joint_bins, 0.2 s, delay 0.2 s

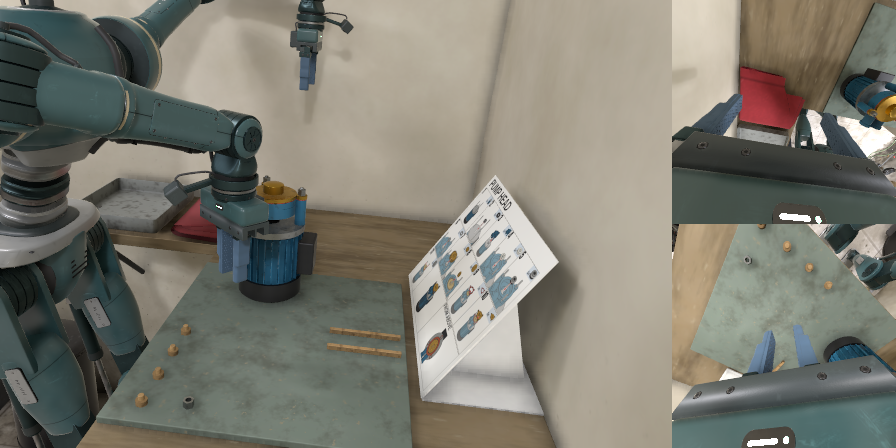R joints 105 49 -116 113 -86 74 12, 416 -208 179, 0 0 -100, -76 65 0, 27. L joints -25 129 31 92 125 -89 20, 440 373 396, 0 0 -100, 0 -100 0, 110. Torso joints 467. Base. Camera 602 -899 553, -5 93 -38, 99 8 8

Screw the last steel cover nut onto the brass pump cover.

122 150 116 128 114 118 59 63 128 128 128 128 128 128 128 255 128 128 128 128
